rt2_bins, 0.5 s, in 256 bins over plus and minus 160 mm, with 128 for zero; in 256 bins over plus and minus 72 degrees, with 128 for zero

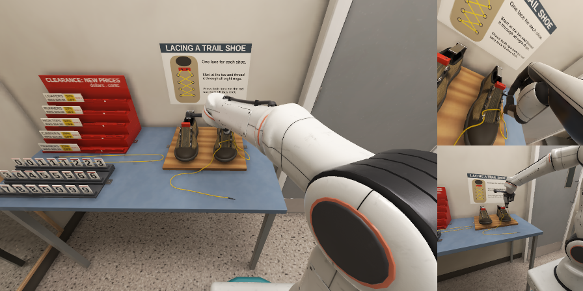R 687 122 155, 32 -12 -94, 91 -24 34, 0, tips 24 57 154, 27 75 156, 10 64 89, -14 60 80, -31 60 72. Base. Camera 27 159 587, 78 1 -63, 2 -100 0

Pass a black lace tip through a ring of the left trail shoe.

0 132 130 86 127 124 128 255 128 128 128 128 128 128 128 128 128 128 128 128 128 128 128 128 128 128
